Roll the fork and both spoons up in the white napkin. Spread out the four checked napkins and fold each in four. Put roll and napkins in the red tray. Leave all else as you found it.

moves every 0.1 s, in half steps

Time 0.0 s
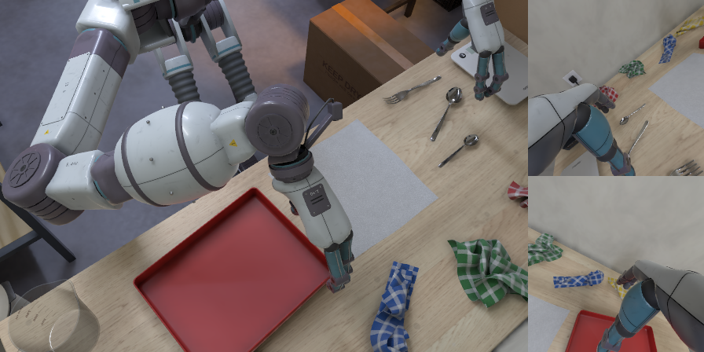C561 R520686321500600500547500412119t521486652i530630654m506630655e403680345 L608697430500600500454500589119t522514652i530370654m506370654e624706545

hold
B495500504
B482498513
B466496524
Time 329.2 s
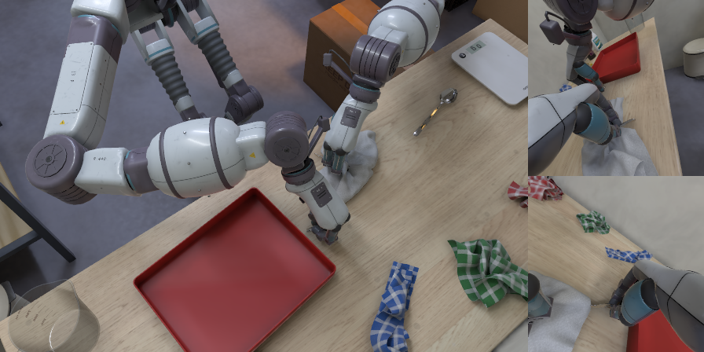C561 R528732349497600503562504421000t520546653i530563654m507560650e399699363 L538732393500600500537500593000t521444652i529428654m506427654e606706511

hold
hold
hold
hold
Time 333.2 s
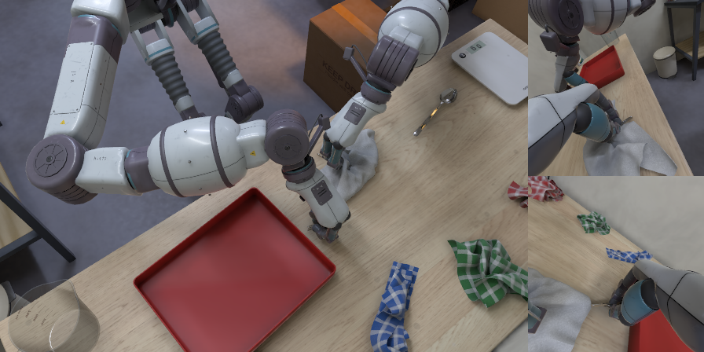C561 R528732349498600503562504421000t522546653i530563654m507559650e400699363 L540731396501600500563500578000t523438650i530424655m506427655e607706512

Rt501532486 L507508507502514500500
L507508507502514500500t500499500
L507508507504514500500i500507498
L507508509504512498500t500497499i500508498m500504499
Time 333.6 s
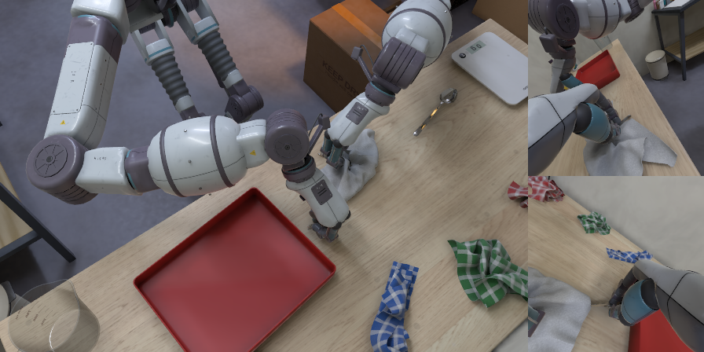C561 R528732350498600503562504421000t522546653i530563654m507559649e400699363 L541731396500600499570501571000t522441651i529422655m506426655e607706512

L505508507502508498500t500497499i500509498
Li500511497m501505498
Lt501497499
R500502498500500500500 L500502500500500500500t501496498i501511497m501505498
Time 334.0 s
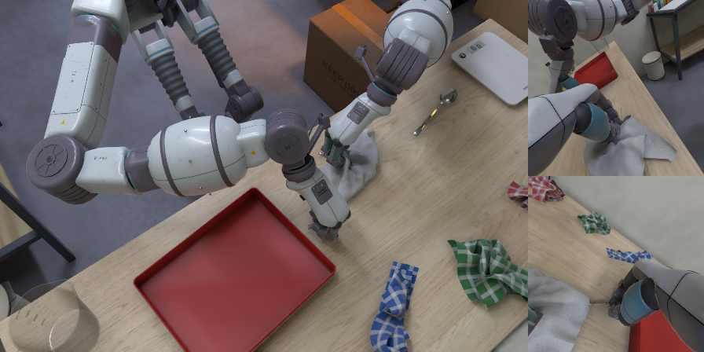C561 R528732350498600503562504421000t523546654i530563654m507558649e400699363 L541731396500600499572501569000t522439651i529422655m506427655e607706512

Lt501495498i501512497
Li500510497m500505498
R500502498 L502502502t500493497i500511496
Rt499532485 Lt500492497m500505498
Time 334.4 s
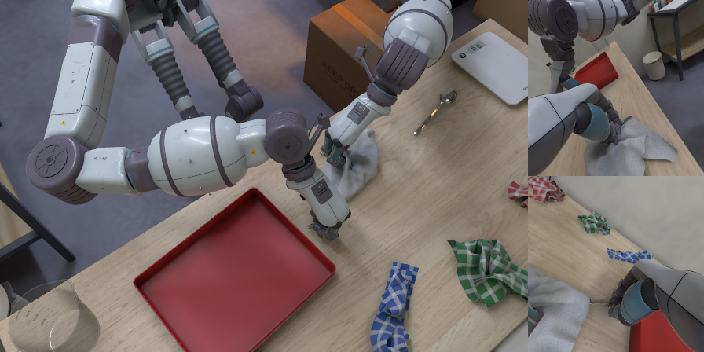C561 R528732350498600503562504422000t523546653i530563654m507558649e400699363 L541730396500600498572501569000t523440651i530425655m506429654e607707512

Lt501491496i500511496
L500502502t501490496i499512496
Lm500505498
Lt501489495i500513496
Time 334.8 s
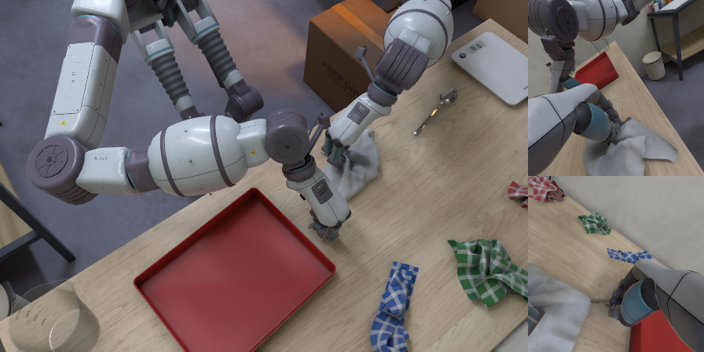C561 R528732350498600503562504422000t523546653i530563654m507558649e400699363 L541730396500600498572501569000t523439651i529425654m506429654e607706512

Lt501488494m501506497
Lt501487494i500514495
Lt501487494i499515494
Lt501486494i499516494m500506497
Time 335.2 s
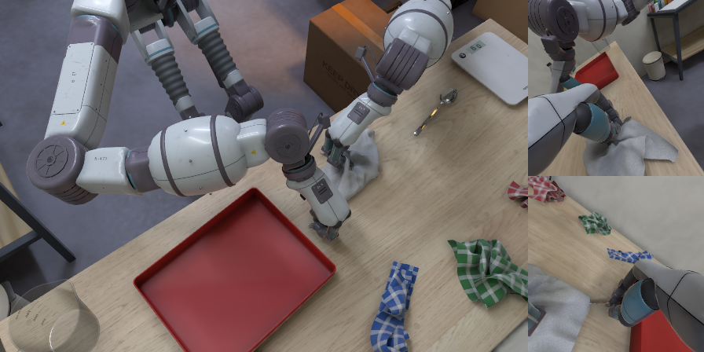C561 R528732350498600503562504422000t523546653i530563654m507558649e400699363 L541730396500600498572501569000t523438650i530425655m506429654e607706512

Lt501485493
Rt498532486 Lt502484493i500516494m500507497
Lt502483492i500517494
hold
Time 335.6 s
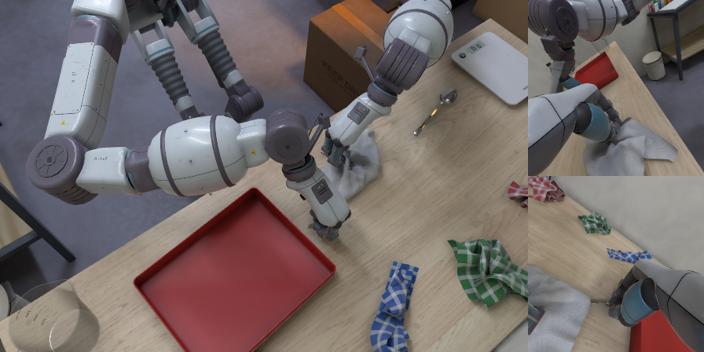C561 R528732350498600503562503422000t523546653i530563654m507558649e400699363 L541730396500600499572501569000t523438650i530426654m505430654e607706512

Lt502482491i499518493
Lt502481491m501508497
Lt502481490i499519492m501508496
Lt502480490i500520492
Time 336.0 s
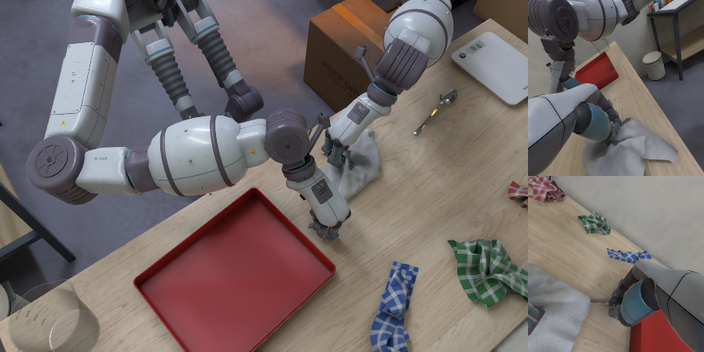C561 R528732350498600503562503422000t523546653i530563654m507558649e400699363 L541730396500600499572501569000t523438650i529426654m505430654e607706512

Lt503479489i500520492m501509496
Lt503479489i499521492
Lt503478489i499522492m501509496
Rt497532486 Li499522491
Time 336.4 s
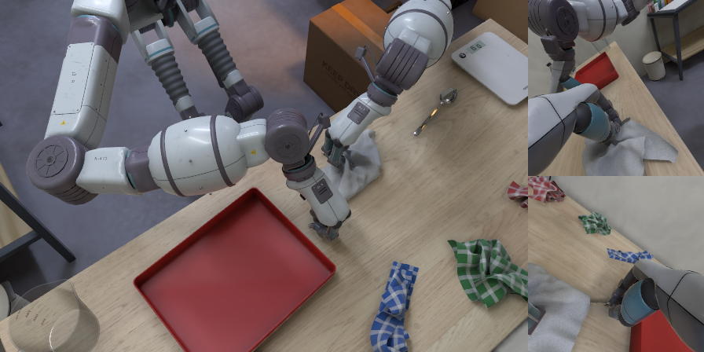C561 R528732350498600503562503422000t523546653i530563654m507558649e400699363 L541730396500600498572501569000t523437650i530426655m505430654e607706512

hold
hold
Lt503478488
hold
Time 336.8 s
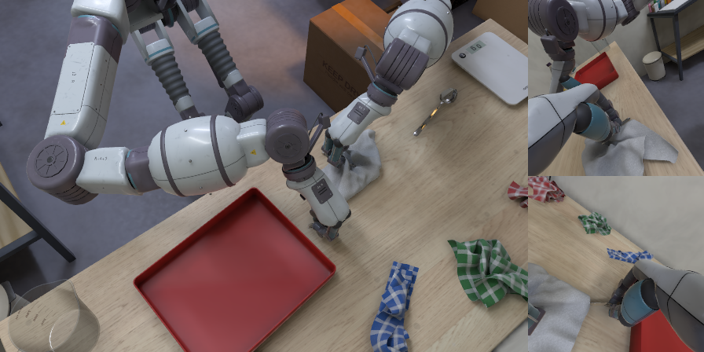C561 R528732350498600503562503421000t523546653i530563654m507558649e400699363 L541730396500600498572501569000t523437650i530425655m505430654e607706512

hold
hold
hold
hold
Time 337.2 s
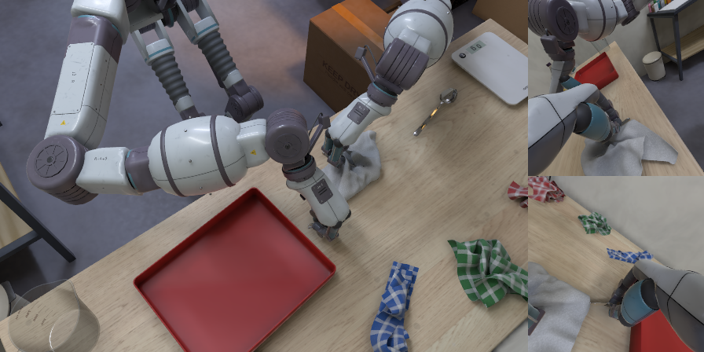C561 R528732350498600503562503421000t523546653i530564654m507558649e400699363 L541730396500600498572501569000t523436650i530425655m505430654e607706512

hold
hold
hold
hold
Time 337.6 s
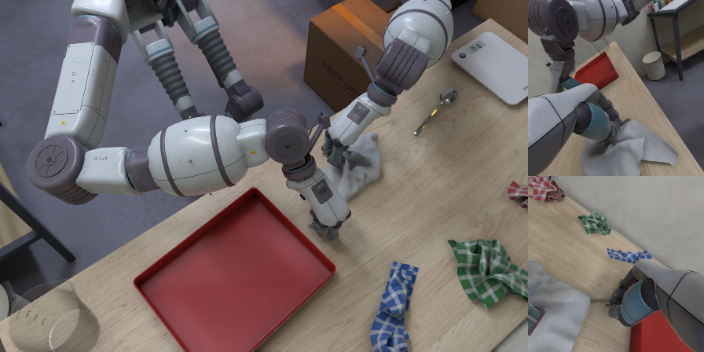C561 R528732350498600503562503421000t523546653i530564654m507558649e400699363 L541730396500600498572501569000t523436650i530425655m505430654e607706512

hold
Rt496532486
hold
hold
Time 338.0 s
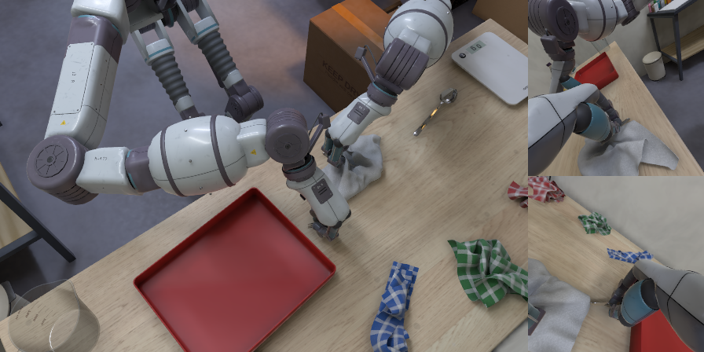C561 R528732350498600503562503421000t523546653i530564654m507558649e400699363 L541730396500600498572501569000t523436650i530426655m505430654e607706512

hold
hold
hold
hold
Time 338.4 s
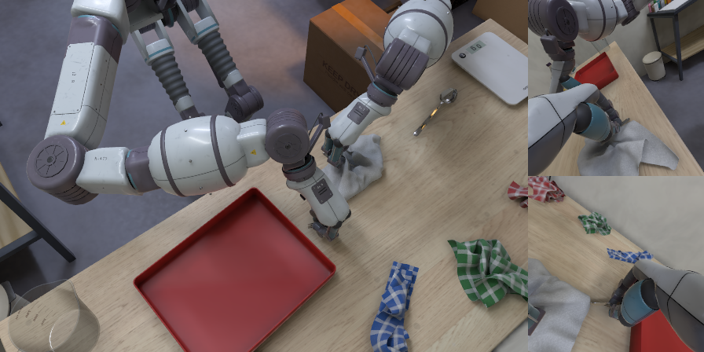C561 R528732350498600503562503421000t523546653i530564654m507558649e400699363 L541730396500600498572501569000t523436650i530425655m505430654e607706512

hold
hold
hold
hold
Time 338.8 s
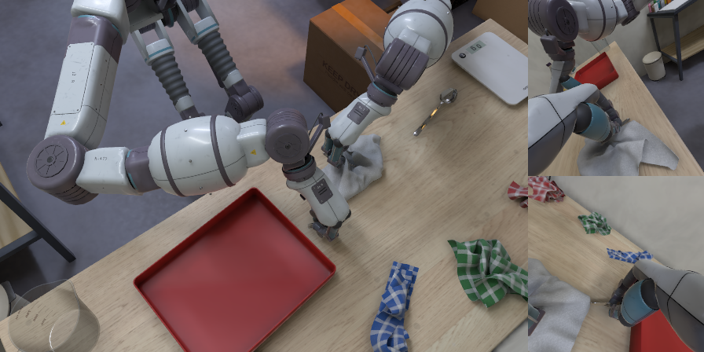C561 R528732350498600503562503421000t522546653i530564654m507558649e400699363 L541730396500600498572501569000t523436649i530426655m505430654e607706512

hold
Rt495532486
hold
hold
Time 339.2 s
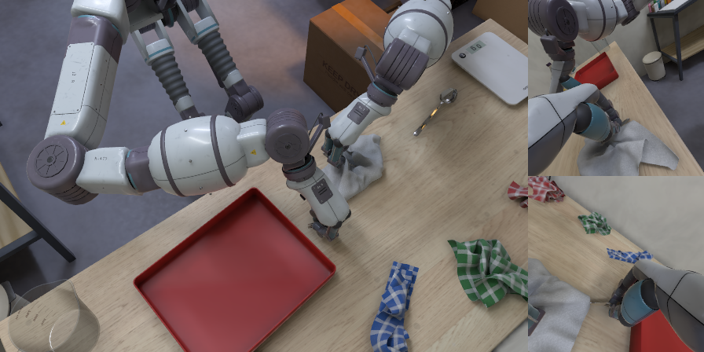C561 R528732350498600503562503421000t522546653i530564654m507558649e400699363 L541730396500600499572501569000t523436649i530425655m505430654e607706512

hold
hold
hold
hold
